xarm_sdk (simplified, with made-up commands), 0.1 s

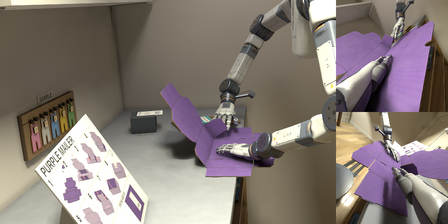R 382 -236 789, 3 23 -97, 10 97 23, 29, tips 55 104 74, 27 143 97, 3 153 103, -18 145 97, -40 122 85. L 326 59 747, 29 -31 -91, -61 67 -42, 29, tips 55 -104 74, 27 -143 97, 4 -153 102, -18 -145 97, -40 -122 85. Base. Camera 248 1558 1335, 21 -95 -23, -98 -19 -8
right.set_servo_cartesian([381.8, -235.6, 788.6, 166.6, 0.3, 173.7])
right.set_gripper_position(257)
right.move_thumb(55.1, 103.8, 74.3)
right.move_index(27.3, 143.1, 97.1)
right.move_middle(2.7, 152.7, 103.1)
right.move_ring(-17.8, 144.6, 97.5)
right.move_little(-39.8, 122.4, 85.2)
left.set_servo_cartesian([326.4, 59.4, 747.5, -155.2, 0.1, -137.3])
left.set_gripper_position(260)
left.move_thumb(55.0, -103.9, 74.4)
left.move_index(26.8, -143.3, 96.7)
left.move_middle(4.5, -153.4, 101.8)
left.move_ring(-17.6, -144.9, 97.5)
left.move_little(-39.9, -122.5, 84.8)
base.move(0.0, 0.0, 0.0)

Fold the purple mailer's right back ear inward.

right.set_servo_cartesian([374.7, -202.0, 790.6, 166.6, 0.3, 168.7])
right.set_gripper_position(265)
right.move_index(27.6, 143.2, 97.0)
right.move_middle(4.3, 154.0, 100.7)
right.move_ring(-17.8, 144.7, 97.4)
right.move_little(-40.1, 122.9, 85.7)
left.set_servo_cartesian([323.7, 63.2, 736.7, -158.6, -0.2, -136.9])
left.set_gripper_position(127)
left.move_thumb(55.0, -103.8, 74.4)
left.move_index(24.8, -137.3, 103.7)
left.move_middle(3.3, -141.3, 113.5)
left.move_ring(-17.5, -140.6, 102.3)
left.move_little(-39.9, -122.5, 84.7)
